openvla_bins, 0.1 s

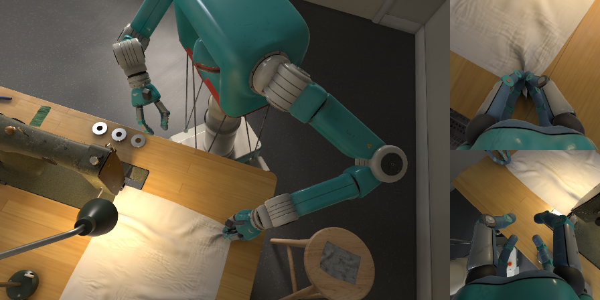R -201 -65 834, 26 90 34, -88 8 46, 43, tips 0 -29 123, 28 0 123, 0 28 123, -28 0 123. L 10 247 851, -62 45 64, -69 -71 -17, 3, tips 0 7 126, 9 0 127, 0 -9 123, -9 0 123. Camera 1643, 9 -43 -90

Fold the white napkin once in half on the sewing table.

128 128 128 128 128 128 88 128 128 128 128 128 128 128 128 128 128 128 128 128 128 128 128 128 128 0 128 123 126 122 128 125 128 133 125 134 128 125
